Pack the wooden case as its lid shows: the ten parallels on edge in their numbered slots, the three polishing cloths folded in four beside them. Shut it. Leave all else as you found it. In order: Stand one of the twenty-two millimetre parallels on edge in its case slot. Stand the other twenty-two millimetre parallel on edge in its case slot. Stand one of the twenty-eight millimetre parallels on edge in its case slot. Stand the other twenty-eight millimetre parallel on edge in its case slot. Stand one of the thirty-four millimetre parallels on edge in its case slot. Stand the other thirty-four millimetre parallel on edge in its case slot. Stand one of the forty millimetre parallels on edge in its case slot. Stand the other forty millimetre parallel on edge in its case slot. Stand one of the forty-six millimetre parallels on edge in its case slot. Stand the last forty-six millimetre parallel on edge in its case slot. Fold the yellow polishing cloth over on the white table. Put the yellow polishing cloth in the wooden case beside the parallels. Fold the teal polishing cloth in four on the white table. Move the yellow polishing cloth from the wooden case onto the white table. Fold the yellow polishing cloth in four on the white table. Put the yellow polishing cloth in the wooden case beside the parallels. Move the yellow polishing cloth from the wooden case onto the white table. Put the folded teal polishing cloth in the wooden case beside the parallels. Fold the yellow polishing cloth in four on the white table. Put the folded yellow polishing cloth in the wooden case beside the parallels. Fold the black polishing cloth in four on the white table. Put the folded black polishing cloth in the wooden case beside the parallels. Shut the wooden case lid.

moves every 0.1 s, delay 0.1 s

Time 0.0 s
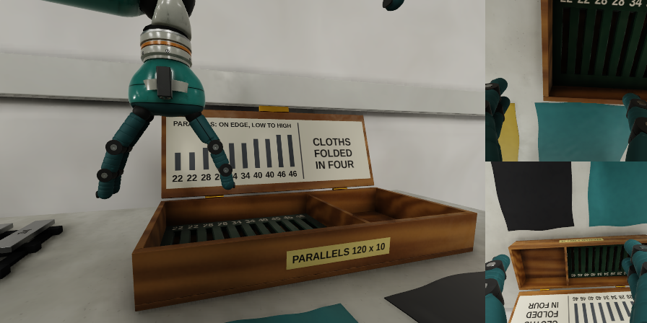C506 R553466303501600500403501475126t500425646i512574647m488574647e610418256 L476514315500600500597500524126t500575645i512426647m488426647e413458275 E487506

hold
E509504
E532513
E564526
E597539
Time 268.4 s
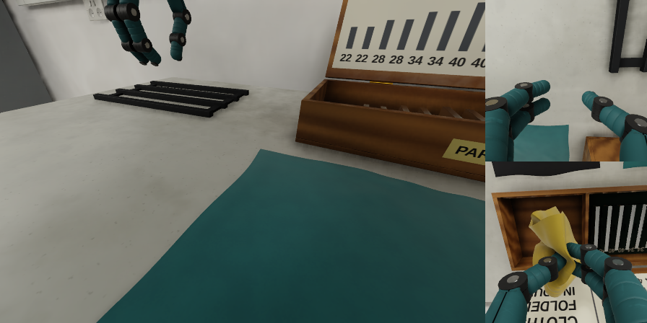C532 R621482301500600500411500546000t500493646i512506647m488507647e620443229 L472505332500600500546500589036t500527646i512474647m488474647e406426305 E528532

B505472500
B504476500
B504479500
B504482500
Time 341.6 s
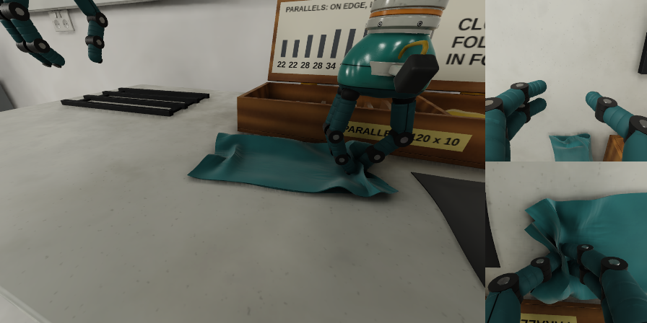C529 R537533310498600501402498519001t500486645i512503647m488505646e595468263 L436502330500600500536500593045t500531645i512470646m488469646e380434282 E522530

R496487501t500509497
R495487501500500497500
R494488501499500496500
R492488501499500496500
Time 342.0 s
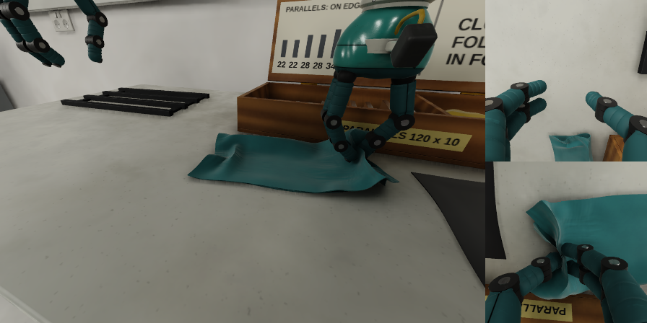C529 R536528310502600500402502519000t500486646i512503647m488504646e593465264 L436502330500600500536500593045t500531645i512470646m488469646e380434282 E522530

R490488502499500496500e485488508
R489488503499500495500
R488488503499500495500
R488490502499500495500
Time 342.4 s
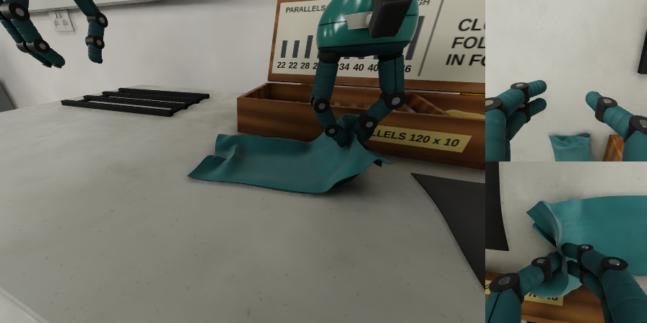C530 R536522308509600498403509521000t500486646i512503647m488504646e589460263 L440502328500600500538500592045t500531645i512470646m488469646e383433282 E522530

R487490502499500495500
R486491503499500494500
R486493503498500493500
R485494503498500493500
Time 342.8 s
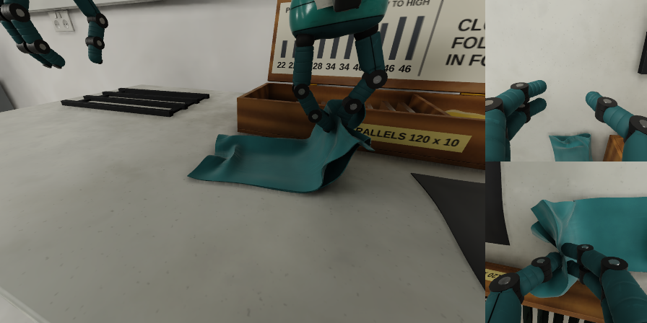C530 R530518309517598497404517521000t500486646i512503647m488504646e580456267 L440502328500600500538500592045t500531645i512470646m488469646e383433282 E522530

R484495503499500493500
R485496503499500493500
R488496503499500494500
R492498501499500496500
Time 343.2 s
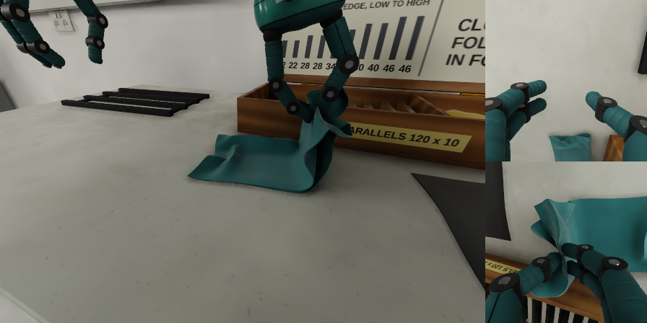C530 R524515310527596494406528521000t500486646i512503647m488504646e568454270 L440502328500600500538500592045t500531645i512470646m488469646e383433282 E522530

R496499500
hold
hold
hold
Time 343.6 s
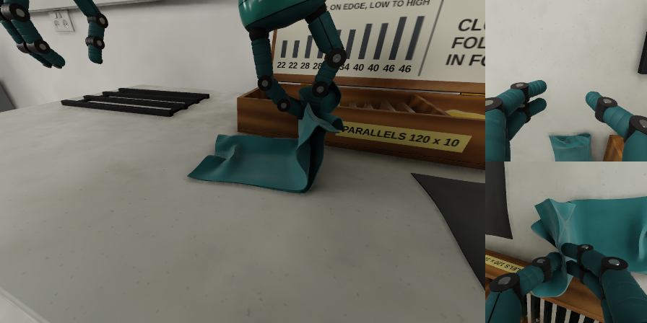C530 R522515311531595493407532520000t500486646i512503647m488504646e564454271 L440502328500600500538500592045t500531645i512470646m488469646e383433282 E522530

R499501501500500499500
R497501501
R492503501499500497500e486496501
R488504501499500496500e478495502
R485505502499500495500e473495501
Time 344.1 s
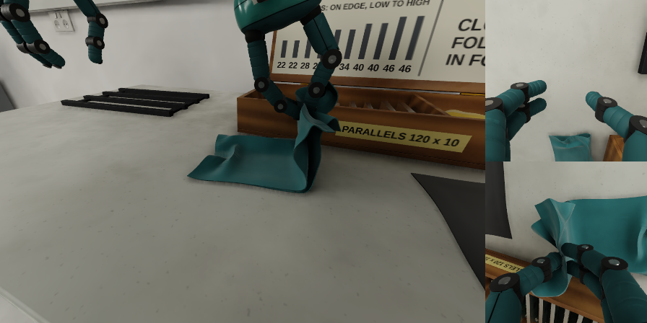C530 R520515311533594492408534520000t500486646i512503647m488504646e560453271 L440502328500600500538500592045t500531645i512470646m488469646e383433282 E522530

R484506502499500494500e469499501
R483507502499500494500
R484507502499500494500
R486508503499499494500
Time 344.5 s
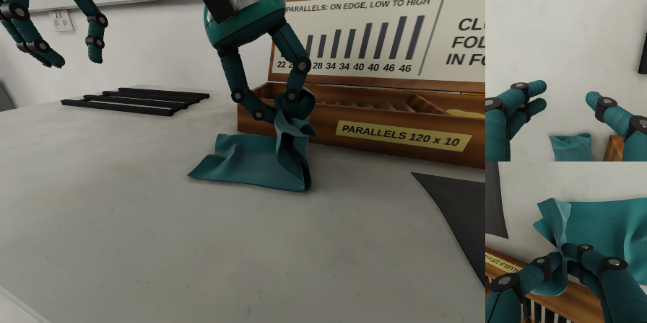C529 R510518315541591492411542518000t500486646i512503647m488504646e544453276 L436502330500600500536500593045t500531645i512470646m488469646e380434282 E522530

R488510502499499494500
R491512502499500494500
R493513502499500494500
R493513501499500495500
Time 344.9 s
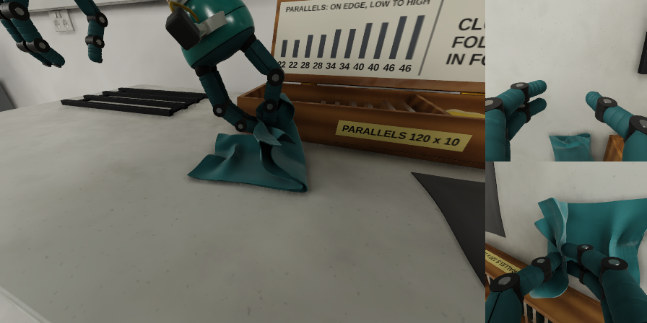C529 R505522316549586490415550516000t500486646i512503647m488504646e532458274 L436502330500600500536500593045t500531645i512470646m488469646e380434282 E522530

R492513501500500495500
R493512502500500495500
R494510501499500495500
R497507501
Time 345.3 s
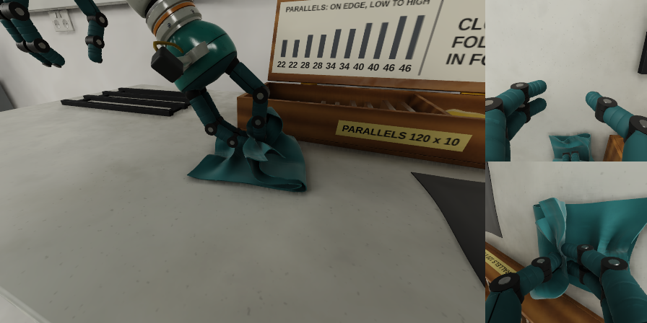C529 R501527316556582489419557516000t500486646i512503647m488504646e520465270 L436502330500600500536500593045t500531645i512470646m488469646e380434282 E522530

R498504501500499499500
hold
hold
hold
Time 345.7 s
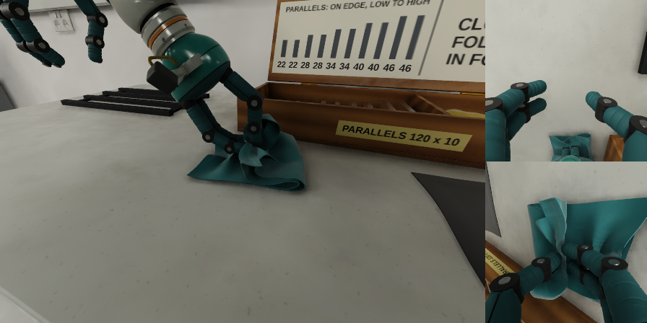C529 R501529317558580489421559515000t500486646i512503647m488504646e514468267 L436502330500600500536500593045t500531645i512470646m488469646e380434282 E522530

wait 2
R499500500
R497500500
R495499501500500502500
R493498501500500503500
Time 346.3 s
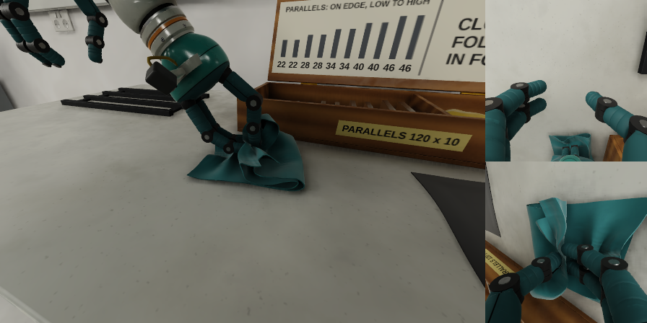C529 R500529317558581489421559515000t500486646i512503647m488504646e513468267 L436502330500600500536500593045t500531645i512470646m488469646e380434282 E522530

R492498502501500504500
R491499502501500504500
R494499501
R496500500500500501500
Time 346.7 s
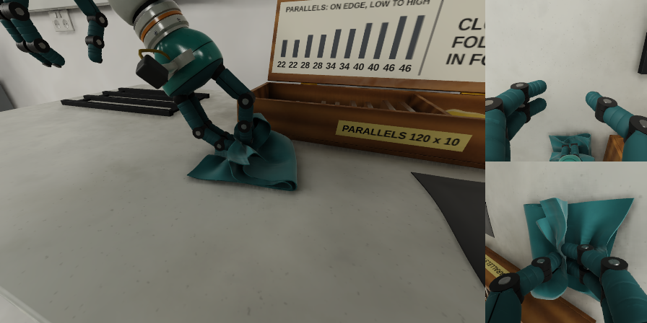C529 R497528317554584490418555516000t500486646i512503647m488504646e512468266 L436502330500600500536500593045t500531645i512470646m488469646e380434282 E522530

hold
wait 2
Ri500493497m500496498
Rt500505498i500500499m500501499
Rt500499499i500509500m500508500
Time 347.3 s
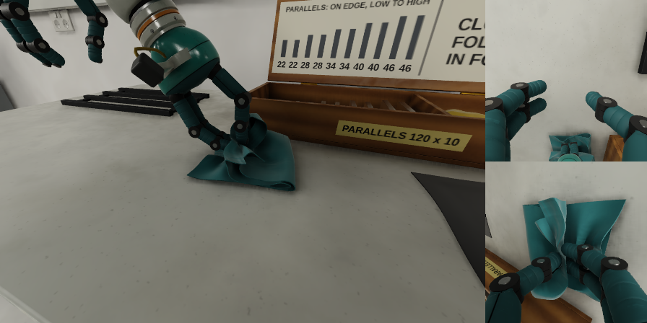C529 R496528317553584490417554516000t500486646i512503647m488504646e510468265 L436502330500600500536500593045t500531645i512470646m488469646e380434282 E522530

Rt500496500i500514500m500512501
Rt500494500i500514500m500512501
Rt500496500i500509500m500507500
Rt500498500i500503500m500503500
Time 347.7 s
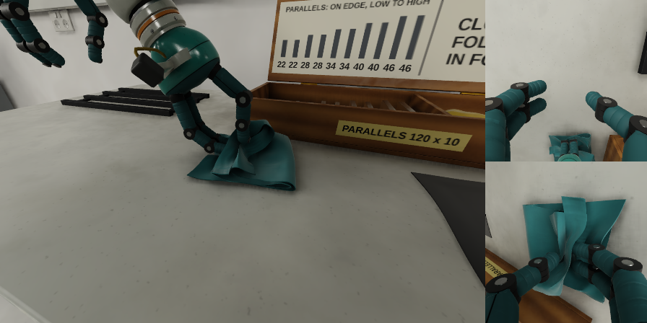C529 R496528317553584490417554516016t500483645i512516647m488515647e510468265 L436502330500600500536500593045t500531645i512470646m488469646e380434282 E522530

hold
hold
hold
R500499501
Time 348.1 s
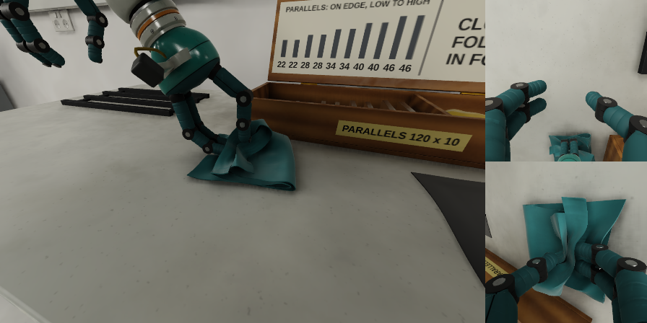C529 R496528317553584490417554516018t500482645i512517647m488517647e510468265 L436502330500600500536500593045t500531645i512470646m488469646e380434282 E522530

R499498501500500501500t500499500i500501500m500501500
R496496500501500503500
R495494501501501505500t500498500i500503500m500503500
R495492501501501505500t500498500i500502500
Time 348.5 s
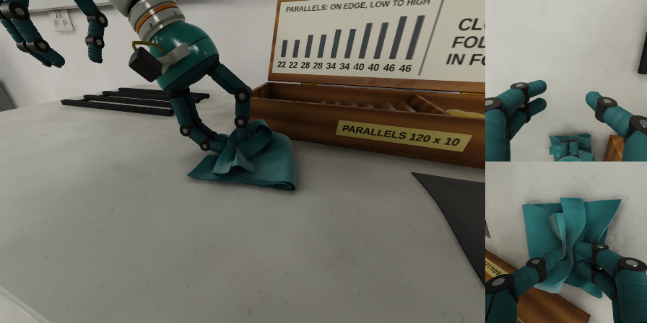C529 R495527318550586490416551516020t500481645i512518647m488518647e512467266 L436502330500600500536500593045t500531645i512470646m488469646e380434282 E522530

R494491501501500506500t500497500i500503500m500503500
R493490501501500507500
R494489501502500508500t500496500i500504500m500504500
R497485501502500510500m500503500e529481510
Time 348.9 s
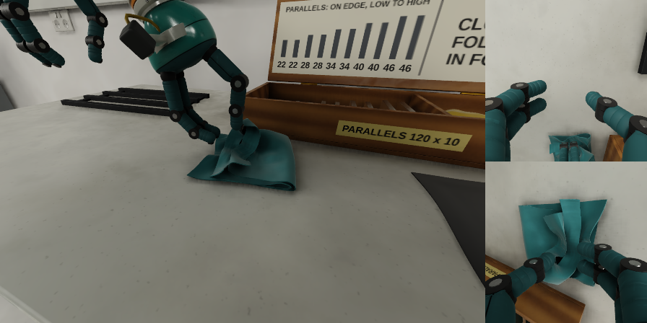C529 R492523318542590492411543517025t500478645i512521647m488521647e517462269 L436502330500600500536500593045t500531645i512470646m488469646e380434282 E522530

R500481501502500513500t500496500i500504500m500504500e537478511
R501479500503500515500t500497500i500503500m500503500
R502477499503500515500t500496500i500504500m500504500
R502478499503500515500t500496500i500504500m500504500
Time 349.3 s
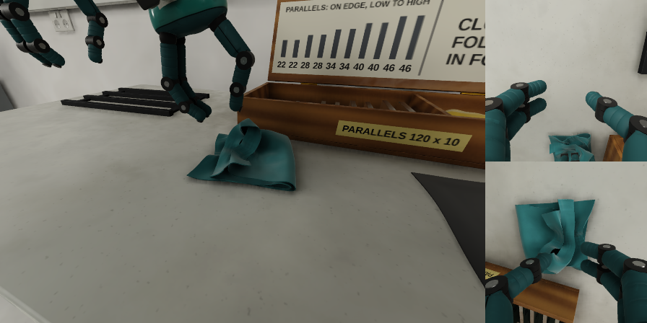C529 R491515319523597496405524518034t500474645i512525647m488525647e533454274 L436502330500600500536500593045t500531645i512470646m488469646e380434282 E522530

R501482500502500513500
R501488500501500509500
R500494500
R500498500500500502500
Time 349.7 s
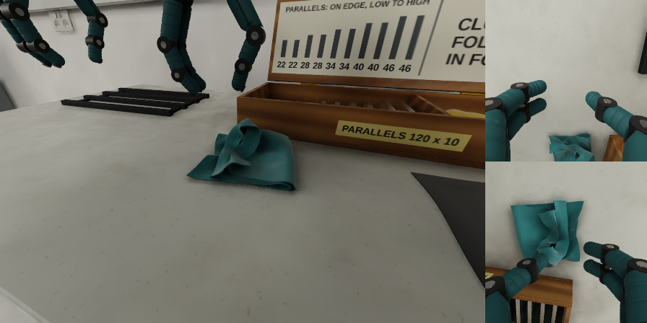C529 R491508319507600499402507519040t500471645i512528647m488528647e547450275 L436502330500600500536500593045t500531645i512470646m488469646e380434282 E522530

R500499500
hold
hold
hold
R501500499500502500500
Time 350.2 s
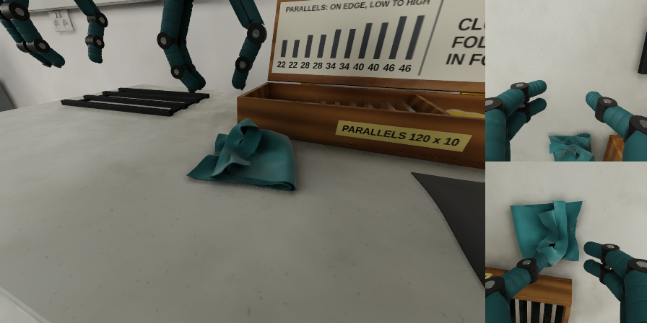C529 R491508319506600499402506519040t500471645i512528647m488528647e548450275 L436502330500600500536500593045t500531645i512470646m488469646e380434282 E522530

R503500499501504500500
R507501499501508501500
R511501498501512503500
R513501497502514504500
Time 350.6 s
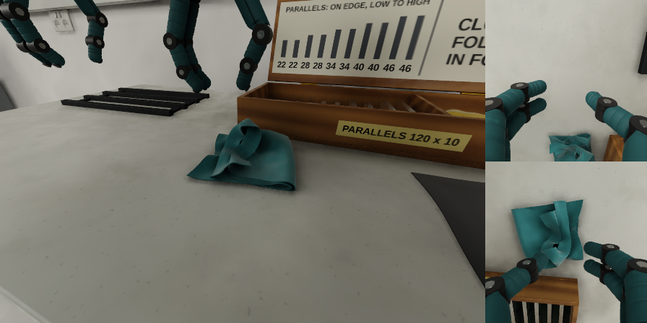C529 R493508318504600499404504528040t500471645i512528647m488528647e550450275 L436502330500600500536500593045t500531645i512470646m488469646e380434282 E522530

R514501497502515503500
R514501497502516503500e522497497
R514501497502516503500
R514502497502516503500
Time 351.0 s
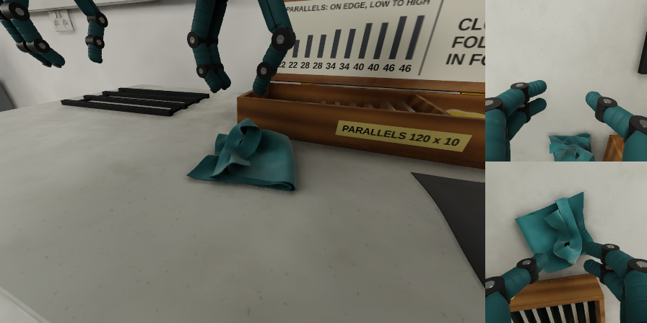C529 R499509317499600503413498549041t500471645i512528647m488528647e560450275 L436502330500600500536500593045t500531645i512470646m488469646e380434282 E522530

R514502497502516504500
R514501497503516504500
R514501497502516503500
R514501497502516504500
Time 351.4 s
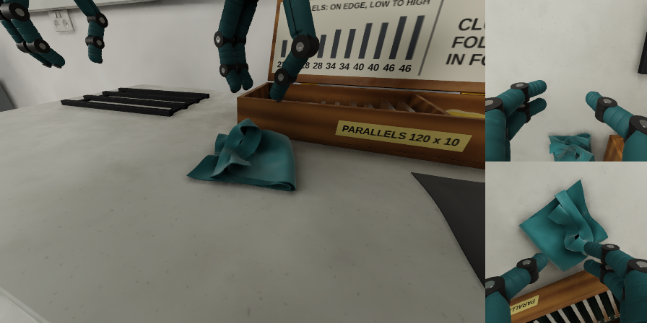C529 R505509316495600507428491569041t500471645i512528647m488528647e570450273 L436502330500600500536500593045t500531645i512470646m488469646e380434282 E522530

R513502497502516504500
R510503497502515505500
R507505498501515506500e516502494
R505507498501515507500
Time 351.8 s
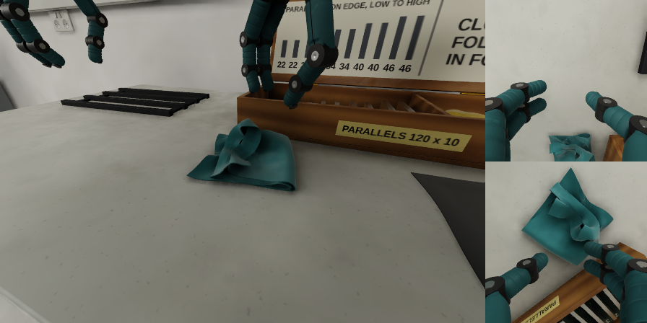C529 R510511315490599512447484583041t500471645i512528647m488528647e579451270 L436502330500600500536500593045t500531645i512470646m488469646e380434282 E522530

R504508498501514508500
R503508498501514509500
R502509498501514509500
R502509498501514509500
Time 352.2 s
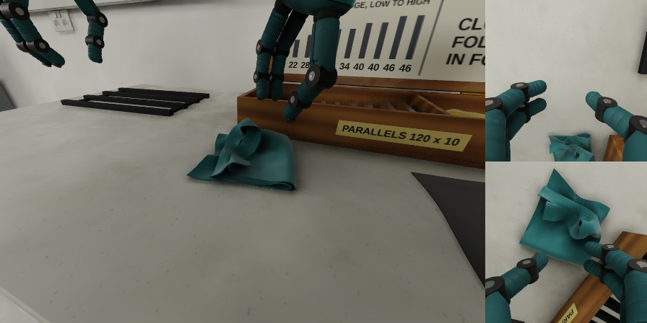C529 R512514314481597517469478593041t500471645i512528647m488528647e586454268 L436502330500600500536500593045t500531645i512470646m488469646e380434282 E522530

R503508498501514509500
R503508498501514508500
R503509498501514508500
R502509498501514509500
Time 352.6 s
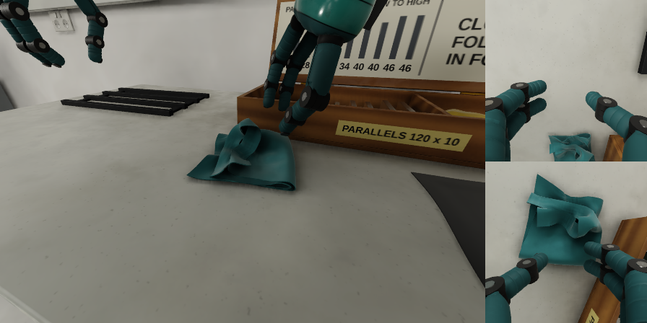C529 R512518313473593523493474596041t500471645i512528647m488528647e593459264 L436502330500600500536500593045t500531645i512470646m488469646e380434282 E522530

R502509498501514509500e512509491
R502508498501514509500e511508492
R502508498501513508500
R501511499501510506500
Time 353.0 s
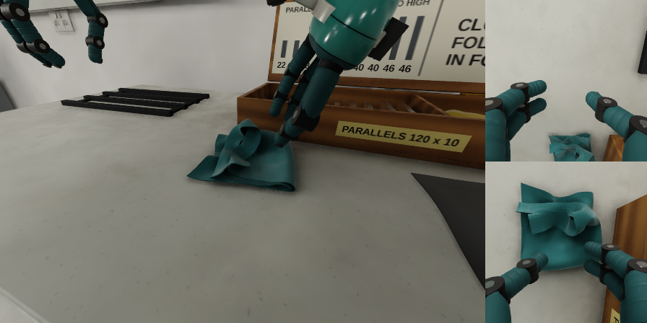C530 R517521309467589532519473594041t500471645i512528647m488528647e601463256 L440502328500600500538500592045t500531645i512470646m488469646e383433282 E522530

R500510500501507504500
R499512500500504503500
R499513501
R499513501
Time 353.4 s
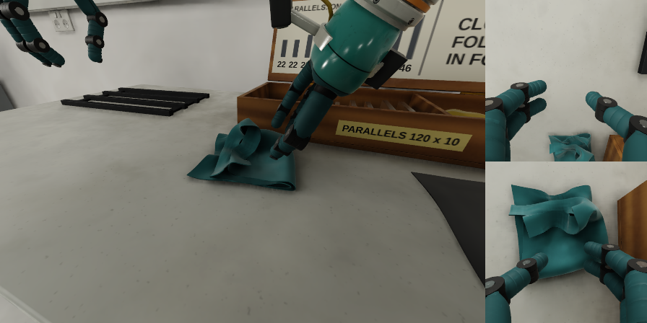C529 R513526312464587535527474593041t500471645i512528647m488528647e600468259 L436502330500600500536500593045t500531645i512470646m488469646e380434282 E522530

R498511501
R498507500
R499504500
hold
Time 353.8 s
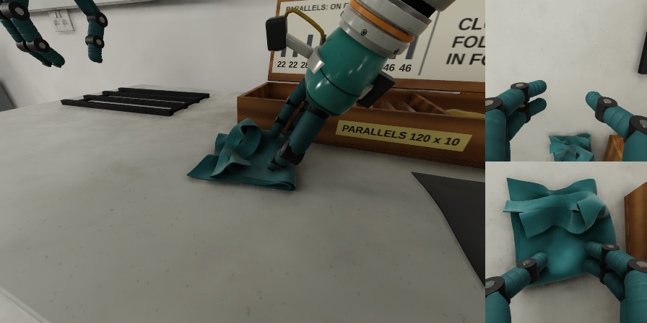C529 R512530313464587535527473593041t500471645i512528647m488528647e600471259 L436502330500600500536500593045t500531645i512470646m488469646e380434282 E522530

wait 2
R499500500
R498499500
R495499501
R493499501
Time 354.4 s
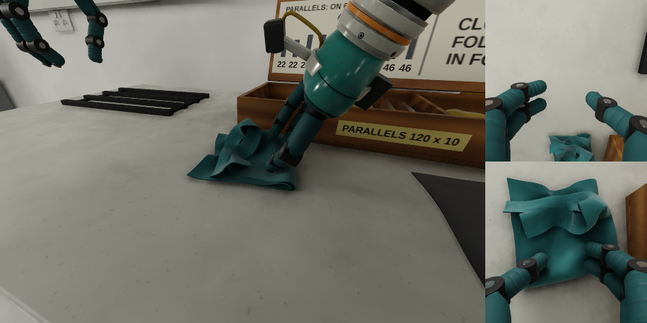C529 R512531313464587535527473593041t500471645i512528647m488528647e599472260 L436502330500600500536500593045t500531645i512470646m488469646e380434282 E522530

R491499502
R490499502
R490500502
R491500502
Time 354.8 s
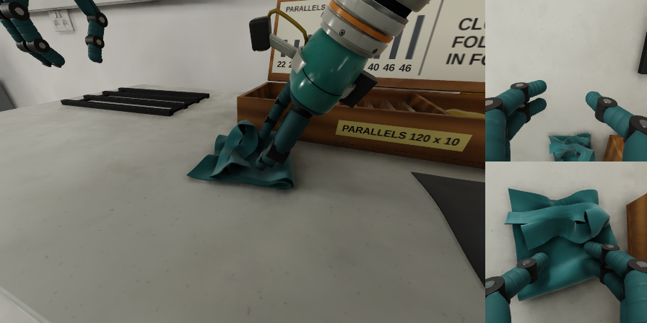C529 R508530313464587535527474593041t500471645i512528647m488528647e596472262 L436502330500600500536500593045t500531645i512470646m488469646e380434282 E522530

R490500502
R490499502
R491499501
R492500501
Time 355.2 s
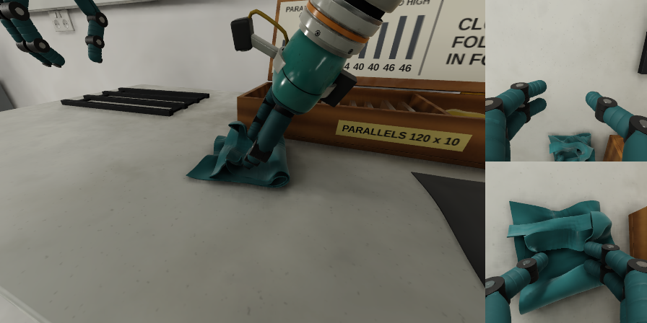C529 R504530314464587535527474593041t500471645i512528647m488528647e593472264 L436502330500600500536500593045t500531645i512470646m488469646e380434282 E522530

R495500501
R497500501e497496502
hold
hold
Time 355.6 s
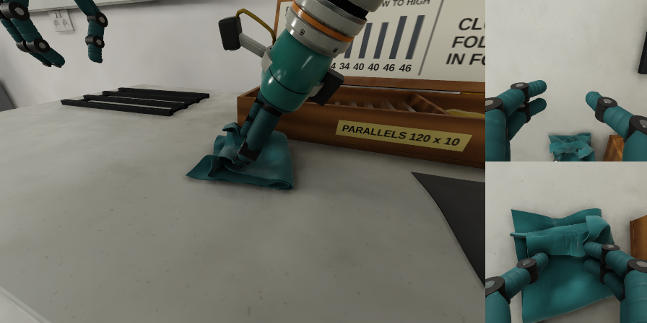C529 R501530315464587535527473593041t500471645i512528647m488528647e591472265 L436502330500600500536500593045t500531645i512470646m488469646e380434282 E522530

hold
hold
R499500500
R497499500
R494499501
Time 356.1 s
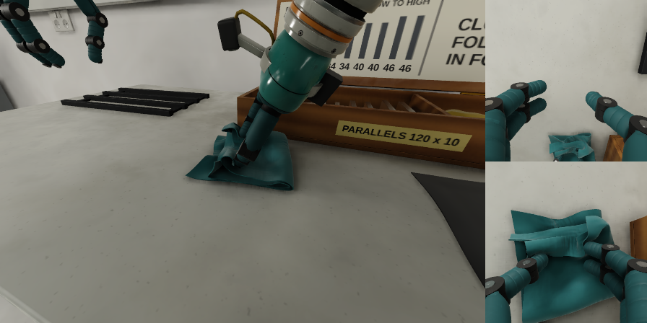C529 R501530315464587535527473593041t500471645i512528647m488528647e590472265 L436502330500600500536500593045t500531645i512470646m488469646e380434282 E522530

R492498502
R490497502
R489497501
R490498501
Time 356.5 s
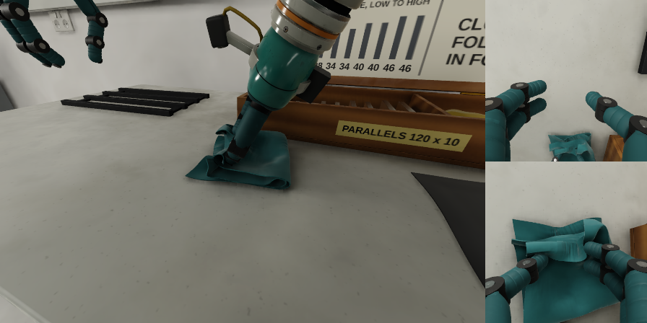C529 R498529315464587535527473593041t500471645i512528647m488528647e587472267 L436502330500600500536500593045t500531645i512470646m488469646e380434282 E522530

R489499502
R489499502
R489500502
R489500502
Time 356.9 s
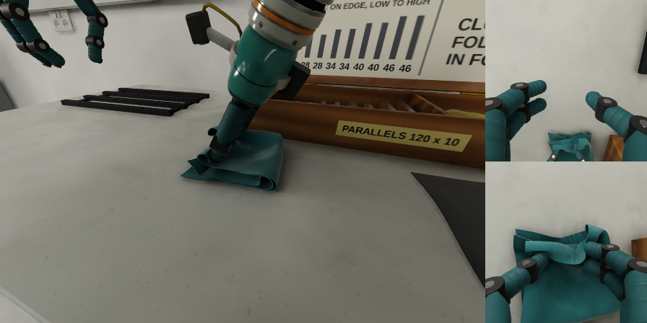C529 R493529316464587535527473593041t500471645i512528647m488528647e583472269 L436502330500600500536500593045t500531645i512470646m488469646e380434282 E522530

R490500502
R490500501
R491500502
R493500502
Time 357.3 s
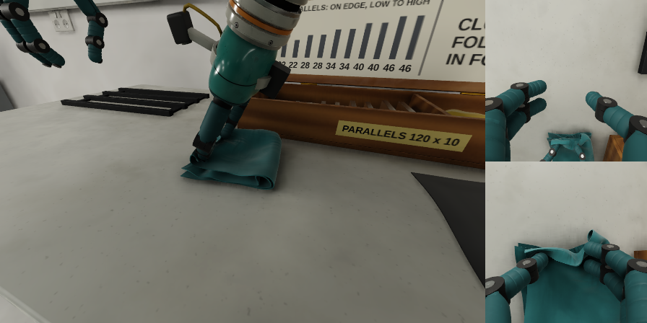C529 R489529316464587535527473593041t500471645i512528647m488528647e579472270 L436502330500600500536500593045t500531645i512470646m488469646e380434282 E522530

R496500501
hold
hold
hold
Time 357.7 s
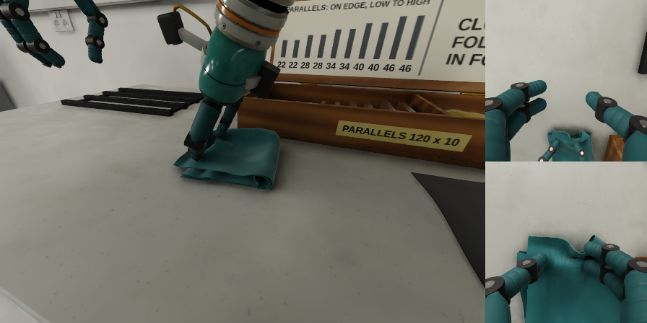C529 R487529317464587535527473593041t500471645i512528647m488528647e577472271 L436502330500600500536500593045t500531645i512470646m488469646e380434282 E522530

R500499500
R500497500
R500493500
R500490500
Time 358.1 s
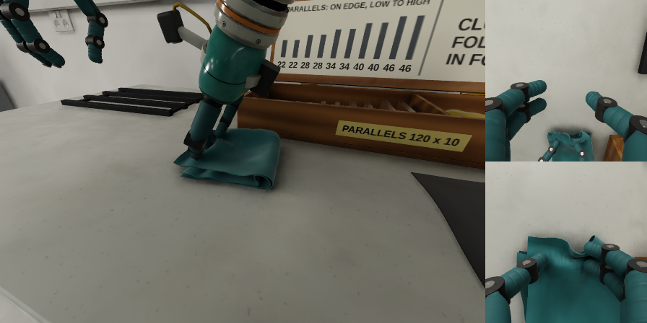C529 R487528317464586535527473592041t500471645i512528647m488528647e577472271 L436502330500600500536500593045t500531645i512470646m488469646e380434282 E522530

R501489500498500498500
R503488500497500496500t500499500i500501500m500501500
R506489500494500493500e493481504
R509490500491500491500t500498500i500502500m500502500
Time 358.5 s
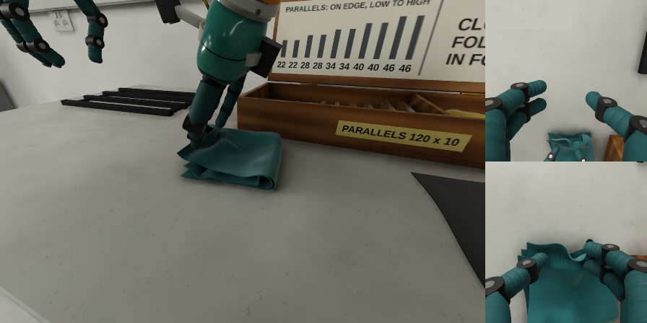C529 R487524317467588534526475593041t500470645i512528647m488528647e576468272 L436502330500600500536500593045t500531645i512470646m488469646e380434282 E522530

R510490500490500489500i500502500m500502500
R510490499489500488500t500497500i500503500m500503500
R511490500489500488500t500498500
R511491500489500489500t500497500i500503500m500503500
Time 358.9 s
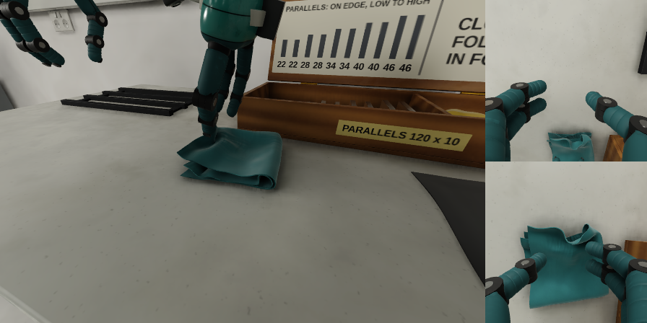C529 R492519317482596520523485596045t500468645i512530647m488530647e570460274 L436502330500600500536500593045t500531645i512470646m488469646e380434282 E522530

R510492500490501489500
R508493500491501490500t500499500
R505495500494500494500
R503498500497500497500
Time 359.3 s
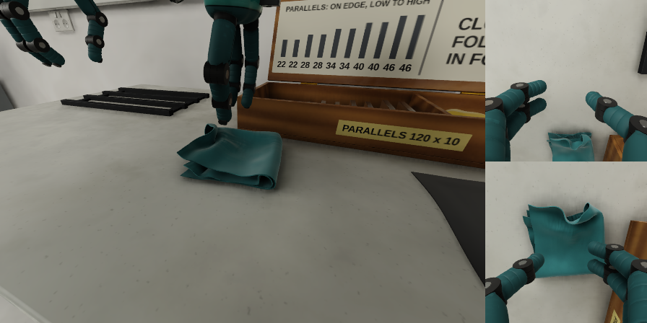C529 R497515316498600505523496597050t500466645i512533647m488533647e562456275 L436502330500600500536500593045t500531645i512470646m488469646e380434282 E522530

hold
hold
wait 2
R502499500
R506498501
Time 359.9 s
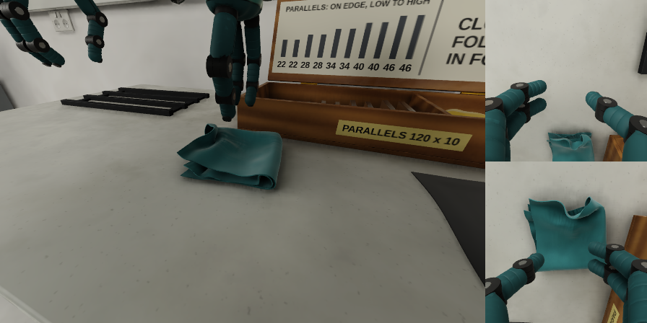C529 R497515316500600502523498597050t500466645i512533647m488533647e560455275 L436502330500600500536500593045t500531645i512470646m488469646e380434282 E522530

R513496501
R521494501
R529491502
R534490503e526492492
